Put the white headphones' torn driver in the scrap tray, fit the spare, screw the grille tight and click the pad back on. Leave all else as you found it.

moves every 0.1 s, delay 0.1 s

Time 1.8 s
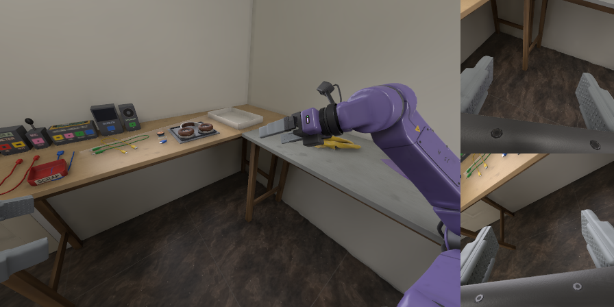C530 R530544351434550555575542552094e621572289 L433547284553537576580507440094e375578183

hold
R500498500 L500498500
R500495500e500495500 L500495500e500495500
R500489500e500489500 L500489500e500489500
R500482500e500482500 L500482500e500482500
R500475500e500475500 L500475500e500476500
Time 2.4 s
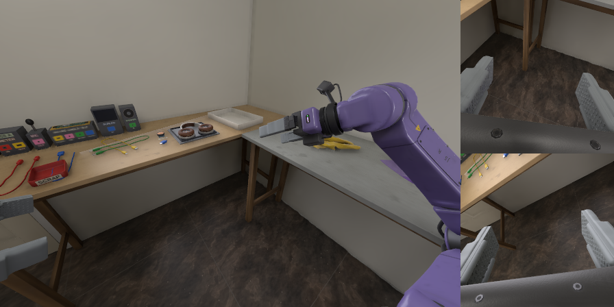C530 R530544351433550555575542552094e621572289 L433547284553537576580507440094e375579183

R500469500e499470500 L500469500e500470501
R500467500e499468501 L500467500e500469502
R500470500e499471500 L500470500e500471501
R500473500e500474500 L500473500e500474501
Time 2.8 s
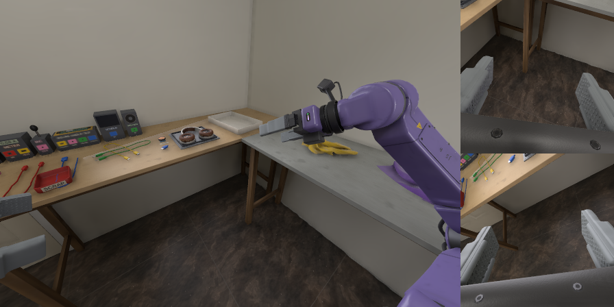C530 R530543351434550555575542552094e621571289 L433546284553538576580507440094e375577183

R500475500e500476500 L500475500e500476500
R500477500e500477500 L500477500e500477500
R500477500e500477500 L500476500e500477500
R500477500e500477500 L500477500e500478500
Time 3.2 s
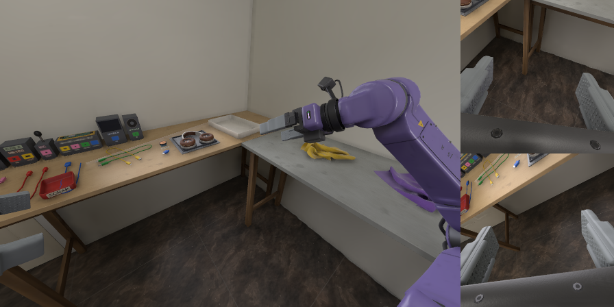C530 R530542352434550555575542552094e620571289 L433545284553538576580507440094e374577184

R500478500e500478500 L500478500e500478500
R500478500e500478500 L500479500e500478499
R500477500e500477500 L500477500e500477499
R500477500e500477500 L500477500e500477499
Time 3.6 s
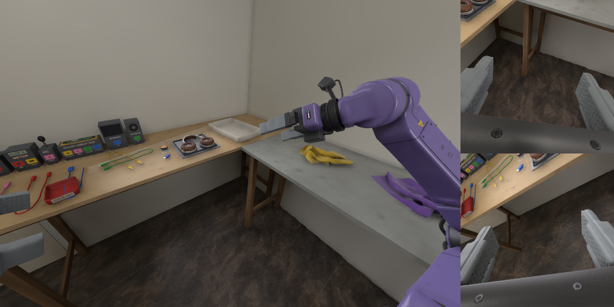C530 R530542352434550555575542552094e620571289 L433545284553537576580507440094e375577184

R500476500e500476500 L500476499e500476500
R500475499e500476500 L500475500e500476500
R500476500e500476500 L500476500e500476500
R500476500e500476500 L500476500e500476500
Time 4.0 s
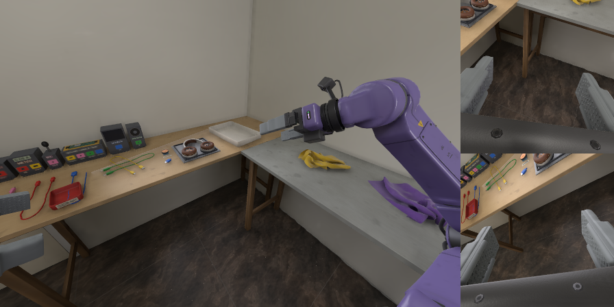C530 R530542351433550555575542552094e620571289 L433545284553537576580507440094e375578183

R500476500e500476500 L500476500e500476500
R500476500e500476500 L500476500e500476500
R500476500e500476500 L500476500e500477500
R500477500e500477500 L500477500e500478500
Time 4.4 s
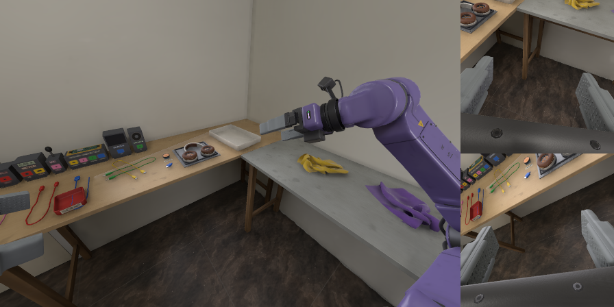C530 R530542351434550555575542552094e620571289 L433545284553537576580507440094e375577184

R500478500e500478500 L500478500e500479500
R500480500e500480500 L500480500e500479500
R500480500e501480500 L500480500e500479499
R500477500e501477500 L500477500e500477499
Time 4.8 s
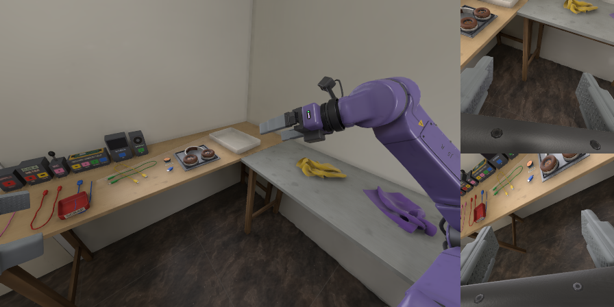C530 R530542351434550555575542552094e620571289 L433545284553538576580507440094e375577184

R500476500e501475500 L500476500e500475499
R500478499e501477499 L500478500e501476498
R500483499 L500483500e501482497
hold
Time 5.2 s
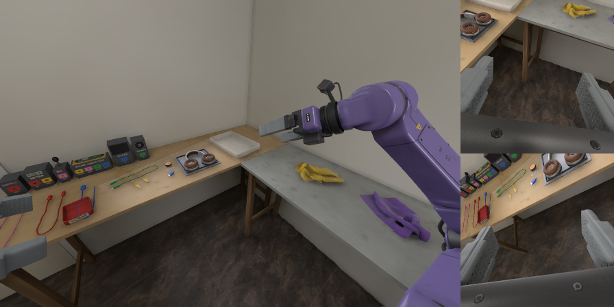C530 R530543351434550555575542552094e621572289 L433547284553537576580507440094e375579183

hold
hold
hold
B501500499
B505500492
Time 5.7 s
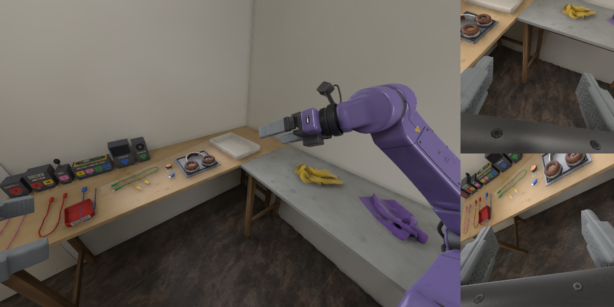C530 R530544351434550555575542552094e621572289 L433548284553537576580507440094e375578183

B514500479
R501500502 B525499463
L500501504 B536498448
B544498437
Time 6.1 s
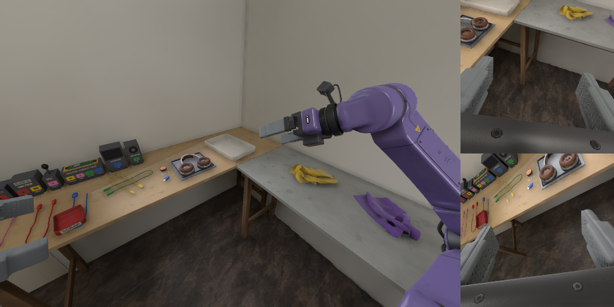C530 R530544351434550556575541552094e621572290 L433547284553537576580508440094e375578184

B549497429
R501500500 L501500501 B552496424
R502500499 L502499500 B554496421
B553496426
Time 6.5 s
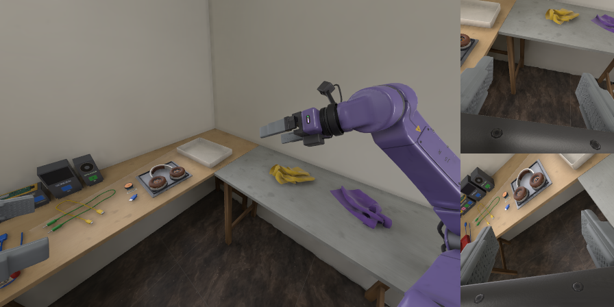C530 R530544351434550555575542552094e621572289 L434548284553537576580507440094e375578183

B549497431
B542497438
B534498451
R500498497 L501499497 B524499465
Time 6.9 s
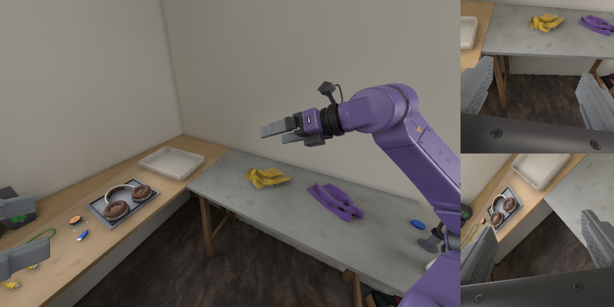C530 R531544351434550555575542552094e621572288 L434548284553538576580507440094e375578182

L500499497 B514499482
R498498498 B506499496
L499499496 B507499511
R499499499 B513500527
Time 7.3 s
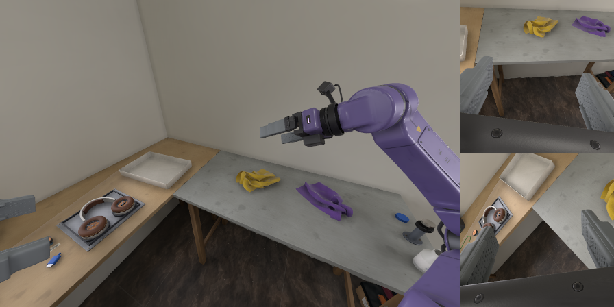C530 R530544351433550555575542552094e621572289 L434548284553538576580507440094e375578182

B522500542
R496502505 L497502504 B530501555
B536502565
R497500501 B540502576
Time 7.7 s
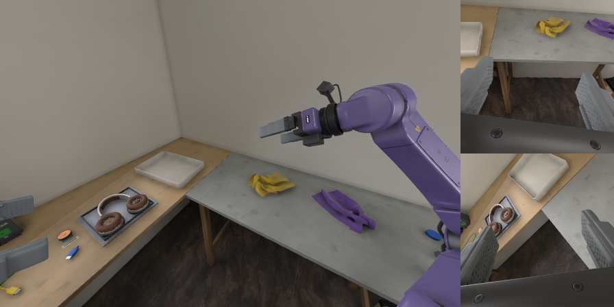C530 R530544351433550555575542552094e620572289 L433547284553537576580507440094e374578183

L498500499 B543503581
B545503584
B545504585
L499500500 B544503581
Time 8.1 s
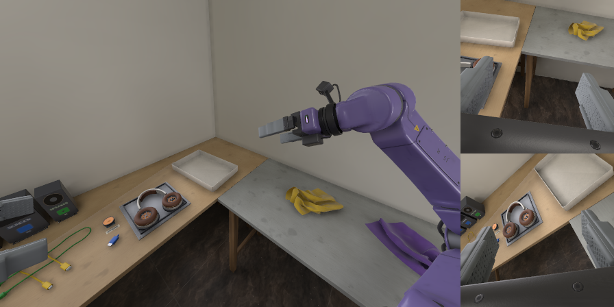C530 R529544352433550555575542552094e617572295 L433547284553537576580507440094e375578181

R499499499 B541503576
B537503567
B531502559
R501499498 B524502544
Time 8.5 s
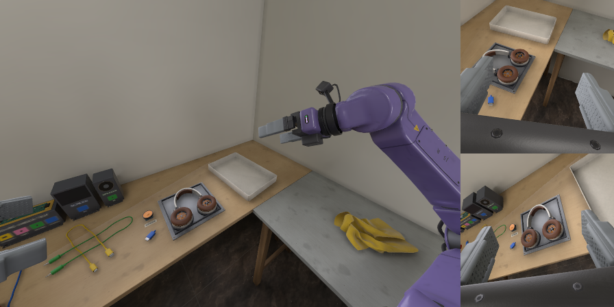C530 R529544351434550555575542552094e621571289 L433547284553538576580507440094e375578182

B516501529
R503499497 L502499499 B508501515
R504499497
hold
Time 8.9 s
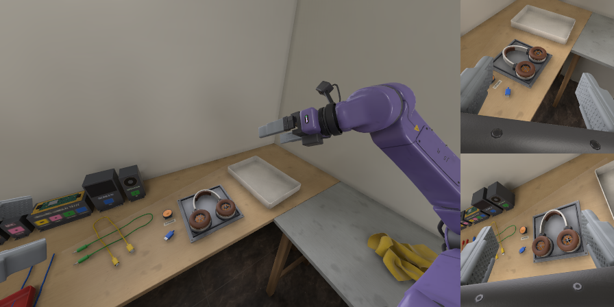C530 R530544351434550555575542552094e621571289 L433548284553537576580507440094e375578182

hold
hold
hold
L500500500
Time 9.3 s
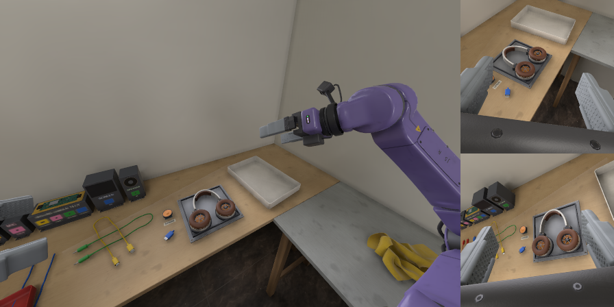C530 R530544351433550555575542552094e621572289 L433547284553537576580507440094e375578183

hold
R500500500
hold
hold
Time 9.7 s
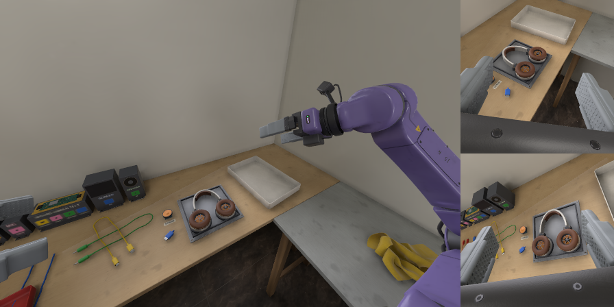C530 R530544351433550555575542552094e621572289 L433547284553537576580507440094e375578183

hold
hold
R501506505498502501478 L505505506498499500500 B500500500
R501512511495505503500 L510511513496497501500
R502524521491509506500 L519521524493494502500
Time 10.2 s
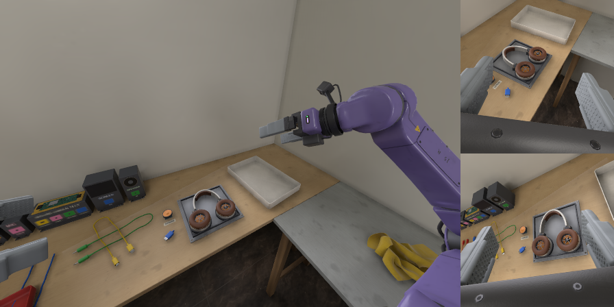C530 R530544352434550555575542552083e621572289 L434547284553538576580507440094e375578183

R503534529487512508500 L526529534491491503500
R505543536485515509500 L533535542489489504500
R506548539483517510500 L536539546489489504500
R507551541483518510500 L538541548490489504500
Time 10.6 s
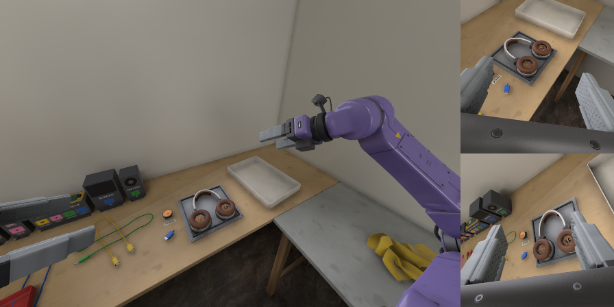C530 R530551358436552556576550541072e621574290 L439553291548544576583505445094e373569190

R508554540483519511500 L539542548490490504500
R509556539483519510500 L540542549492491504500
R510558538484520510500 L541541549493492504500
R512560538484520510500 L541541549494493504500
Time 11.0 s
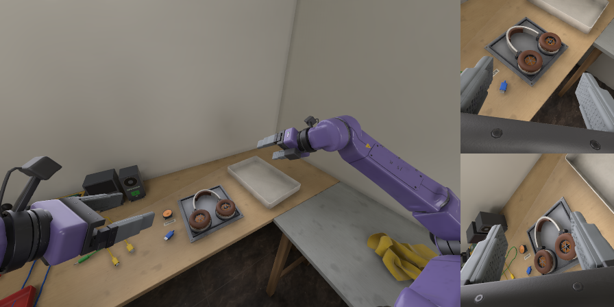C530 R532568371441556558575565513072e621576290 L451567308536556575589502455094e375552206

R513563537484520510500 L541541549495495503500
R515565536485521509500 L541541549496496503500
R516567535485521509500 L541541549497497502500
R518567533486521508500 L542540550
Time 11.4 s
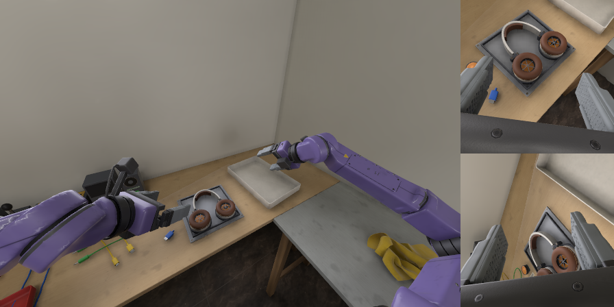C530 R536587383448561560568572486072e620577291 L463580323529562573592503461094e384540227

R518564530487520507500e495497510 L542540550499500500500
R516554524490517506500 L542540550499501500500
R512541517492513504500 L542539549499502499500
R507524510 L542539549500504498500
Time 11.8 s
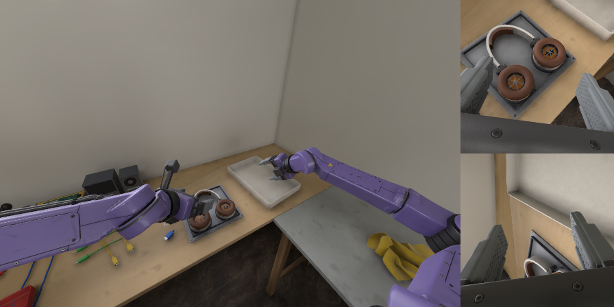C530 R541606392456566561556574462072e618575294 L476591338528564572592503461094e396539247

R504512504498504501500 L541539547500505497500
L536540542
L529540536501503497500
R500500500 L521541528501502498500
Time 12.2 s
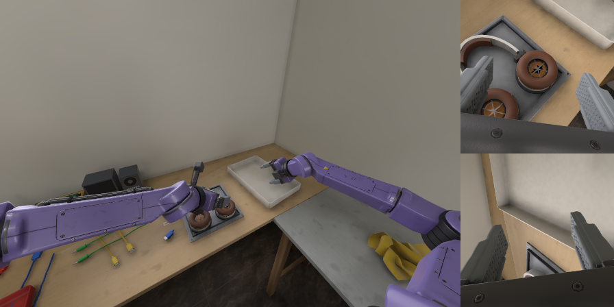C530 R543612395458567562552573455072e618575295 L488603352532564570591501458094e408546263

L515542523
L510538517
L506532513
L503520508
